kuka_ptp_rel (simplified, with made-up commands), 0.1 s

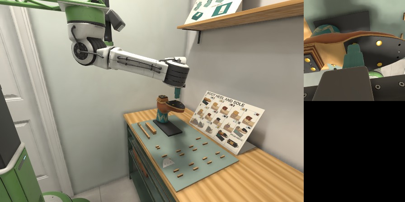R joints 42 77 -90 109 78 -94 67, 847 49 1068, 0 0 -100, 0 -100 0, 0. Torso joints 556. Base. Camera 286 -680 1365, 42 84 -35, 90 -44 2

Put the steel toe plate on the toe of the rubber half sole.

GRIP(0.2)
